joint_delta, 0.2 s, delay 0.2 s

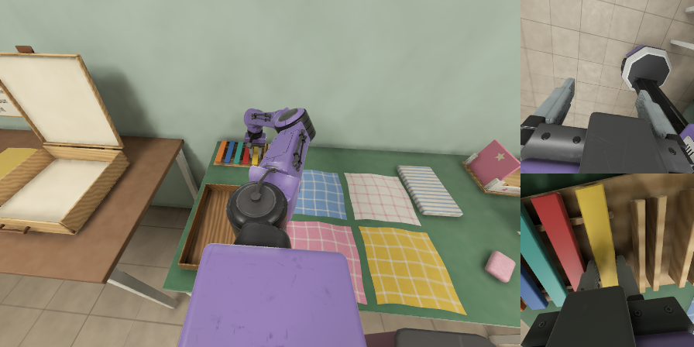R joints 86 111 60 58 -49 -74 54, 129 -797 28, 0 0 -100, -100 1 0, 29. L joints 92 113 121 124 -1 -159 85, 270 471 352, 0 0 -100, 0 -100 0, 94. Torso joints 753. Base. Head -86 48. Camera 56 -79 687, 5 -67 -74, -100 -7 0

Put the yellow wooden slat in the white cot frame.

R488511531513492481513493 L501500499500500500500500
